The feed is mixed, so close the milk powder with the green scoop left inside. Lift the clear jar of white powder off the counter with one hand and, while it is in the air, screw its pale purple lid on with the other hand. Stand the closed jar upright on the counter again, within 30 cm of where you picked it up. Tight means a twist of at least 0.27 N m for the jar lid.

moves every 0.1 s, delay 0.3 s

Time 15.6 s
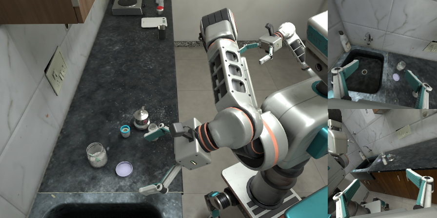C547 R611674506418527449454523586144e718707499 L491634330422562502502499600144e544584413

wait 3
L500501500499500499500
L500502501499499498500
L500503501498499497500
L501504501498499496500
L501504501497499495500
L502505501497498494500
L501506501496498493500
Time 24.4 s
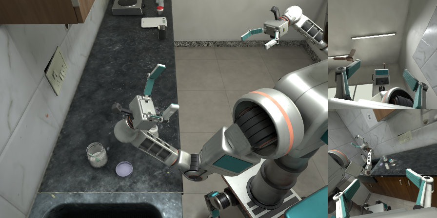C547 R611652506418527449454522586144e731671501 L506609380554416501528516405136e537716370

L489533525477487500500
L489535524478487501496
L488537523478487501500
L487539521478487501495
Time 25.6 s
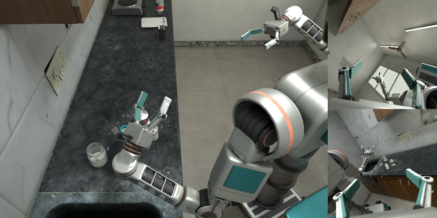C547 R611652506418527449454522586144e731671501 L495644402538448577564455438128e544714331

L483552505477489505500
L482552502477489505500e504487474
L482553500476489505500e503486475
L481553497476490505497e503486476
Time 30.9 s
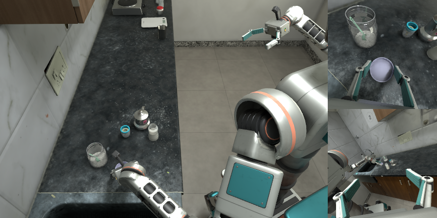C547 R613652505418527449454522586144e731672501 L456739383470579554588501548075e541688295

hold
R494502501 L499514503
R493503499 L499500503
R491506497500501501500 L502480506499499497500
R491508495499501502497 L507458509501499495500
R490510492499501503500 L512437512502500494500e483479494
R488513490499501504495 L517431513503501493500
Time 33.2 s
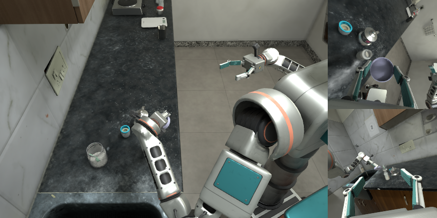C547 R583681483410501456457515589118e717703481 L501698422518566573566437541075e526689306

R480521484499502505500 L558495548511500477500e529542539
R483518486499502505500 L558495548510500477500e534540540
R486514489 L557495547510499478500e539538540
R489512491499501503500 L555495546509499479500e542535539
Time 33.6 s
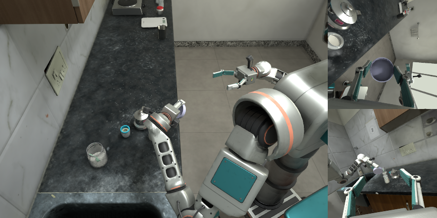C547 R574689476409493460459512590114e710710471 L520697437533551579548418533075e530700316

R492509494500501502500 L549496541509499481500
R495506495 L541496534507500484500
R497503497 L530497525505500488500
L520498516503500492500
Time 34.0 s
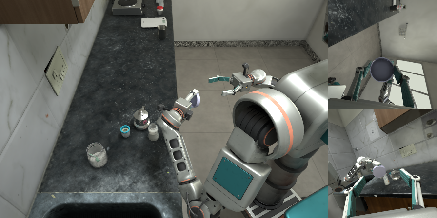C547 R569694472409488461460511591114e706714465 L538695453544533584525406523075e541712329

L511499509
L504500504501500498500
hold
hold
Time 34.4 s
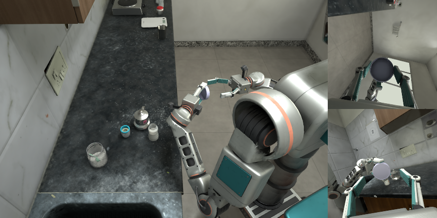C547 R568696470408487462460511591114e705715463 L550694462548520586510402517075e550718337

hold
R497500499500500500495
R492500497499500501486
R485499493
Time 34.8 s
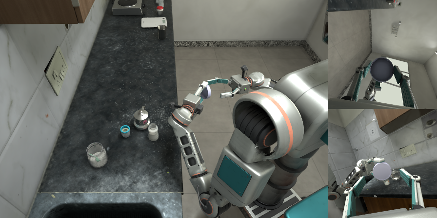C547 R568696470408487462461511591114e705715463 L551694463548518586509402516075e552719338

R478498490499500501496
R475497489
R476498491
R481499493
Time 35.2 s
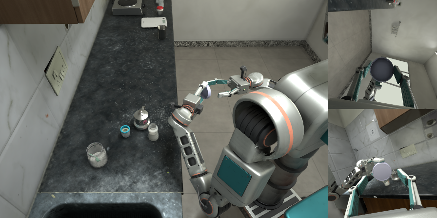C547 R566696470409486462460511591100e703716463 L551694463548518586509402516075e552719338

R487499495
R493499497
hold
hold
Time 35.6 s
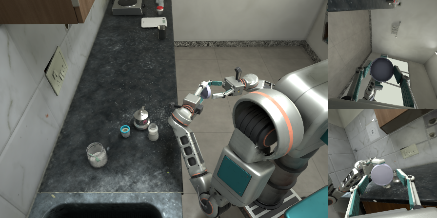C547 R558695466409486462460511591095e696716462 L551694463548518586509402516075e552719338

R500500500500500500460
R500500500500500500460
R500500500500500500460
hold
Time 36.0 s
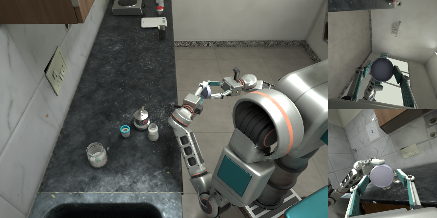C547 R556695466409486462460511591095e695715462 L551694463548518586509402516075e552719338

R500500500500500500460
R500500500500500500490
R500500500500500500490
R499500500500500500490
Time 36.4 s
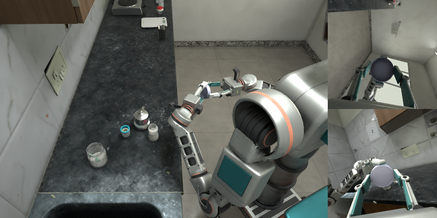C547 R556695466409486462460511591076e695715462 L550694463548518586509402516075e551719338

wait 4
L501500500500500500533
hold
hold
R500500500
hold
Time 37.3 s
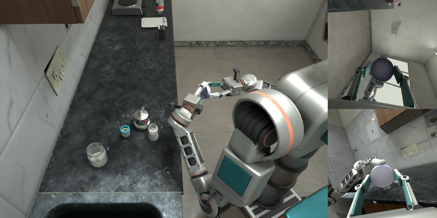C547 R556695466409486462460511591075e695715462 L551694463548518586509402516077e552719338

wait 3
L492498492
L482496484500500500503
L467494471500500502500
L455494463501499504500e484486473
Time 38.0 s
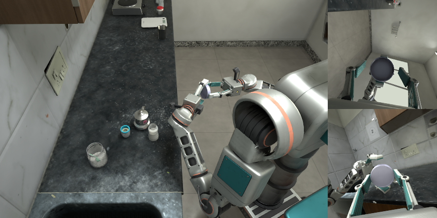C547 R556695466409486462460511591075e695715462 L551694463548518586509402516108e552719338

R500500500501500499500 L446495458501498509500e482483469
R501500500503499498500 L442497456501497514500e482480467
R503500500507497497500 L440499456502497519500e482478466
R504501499512495495500 L439501456502497522500e483477466
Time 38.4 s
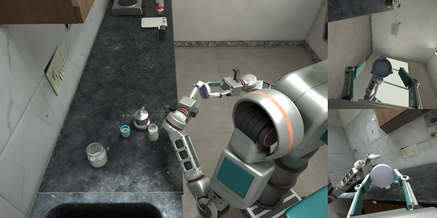C547 R556695466409486462460511591075e695715462 L542693456547519586510402516111e548716332

R506501499516493493500 L438502457502496523500e486478468
R507501499519491492500 L438502457502496523500e489478470
R508501500520490491500 L438502457502495523500e492479472
R508501500521490491500 L438502457502496523500e494480475
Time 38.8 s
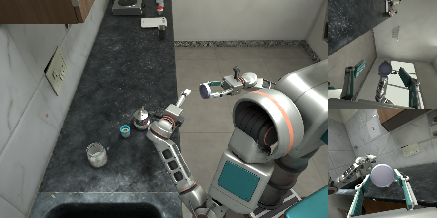C547 R557695465409491459458507591075e696713466 L523692442540525588527405515111e543710322

R508502500521490491500e497470537 L438502457501496524500e495482478
R508502500521490491500 L438502457501496524500
R508502500521490491500 L438502457501495524500
R508501500522490490500 L438502457502495523500
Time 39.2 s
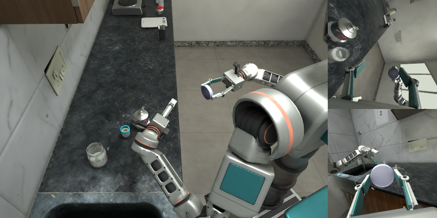C547 R559695465414509450450492586075e696705479 L504693427529532590550415515111e540703312

R508501500522491490500 L438502457502495523500
R508501500522491490500 L438502457502495523500
R508501500521491491500 L438503457502495524500
R508501501521490491500 L440505458502495523500e494493496
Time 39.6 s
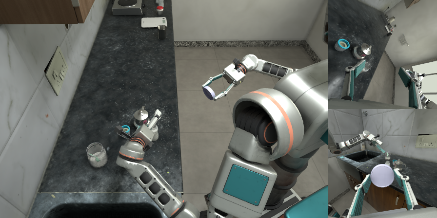C547 R562696465421529446439478576075e695695490 L484693413515537592570430517111e538698306

R508501501521490491500 L442510460501495523500e495497500
R508501501521490490500 L445515462501496523500e496500503
R508501501521490490500 L449524465501496522500
R508500501521490490500 L453531467501496522500
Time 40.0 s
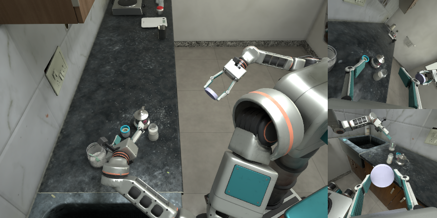C547 R564696465431550448429467563075e692683499 L464694399501537593585450519111e536694303

R508500501521490491500 L458541471502495521500
R508500501521491491500 L463548474501495521500
R509501501522491491500 L468553478501495519500
R508501502522491491500 L473551481501496517500
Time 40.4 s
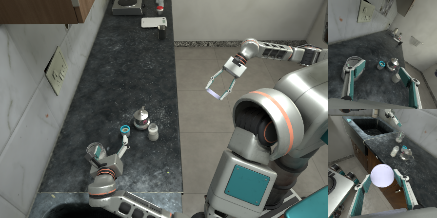C547 R567697465442568455420462546075e687670505 L447700387489534593594472522111e535694304

R508500502522490490500 L480542486501497513500
R508500502521490490500 L487531490500498509500
R508500501521490490500 L493517495
R509500502521491491500 L497508498
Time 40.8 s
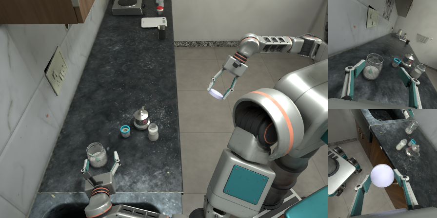C547 R570697466454582467412461528075e680657508 L436716380477529593596492526111e535698309

R508500502520491491500 L499503499500499501500
R507499502518492492500
R506499501515493493500
R505499501512495495500
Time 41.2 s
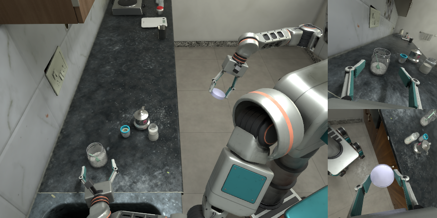C547 R572697466465592484406467509075e673643509 L433724377474526593596500527111e534700312

R504500501509496496500
R502500501506497497500
Re494498497
Le500502502
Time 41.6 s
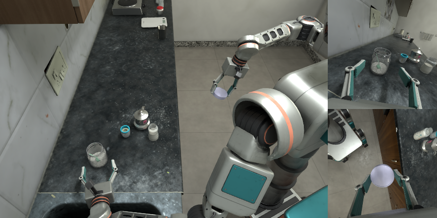C547 R574697467474596499404474496075e666633507 L433724377473526593596500528111e534700312

R500500500501500500500
hold
hold
hold
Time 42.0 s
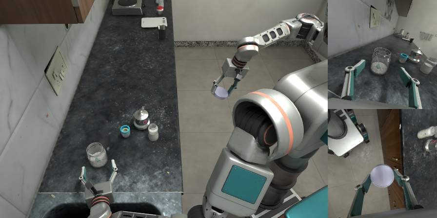C547 R575697467476597503403476492075e664631506 L433724377473526593596500528111e535701312

L494504509500500500493
L489508517
L486512528
R500500500 L486515533
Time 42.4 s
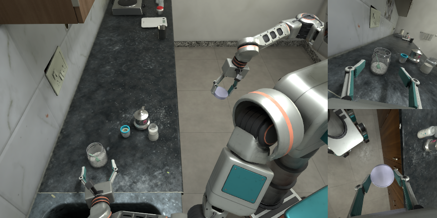C547 R575697467476597504403476492075e664631506 L433724377473526593596500528111e535701313

L488514537
L489513536
L491511533
L492509528
